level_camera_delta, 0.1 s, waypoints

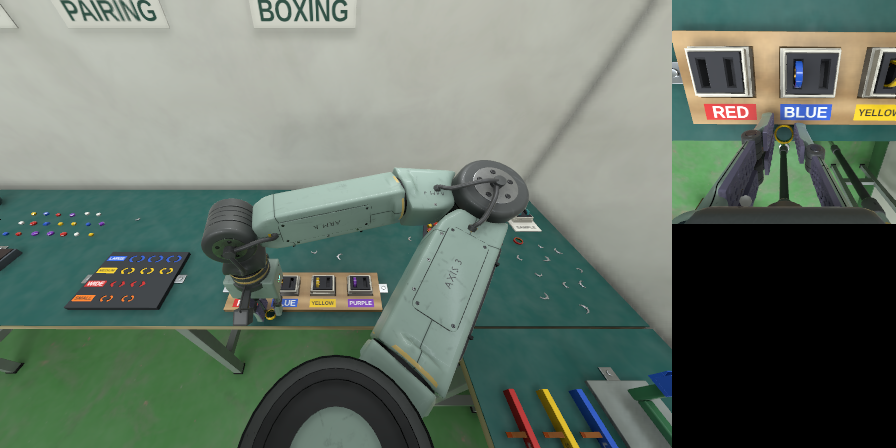R -144 475 215, 0 100 0, 100 0 0, 24. Base. Head 0 45. Camera 507, 0 71 71, 100 0 0

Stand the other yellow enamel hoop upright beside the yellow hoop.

R500495507500500501498 B500500500 E502497
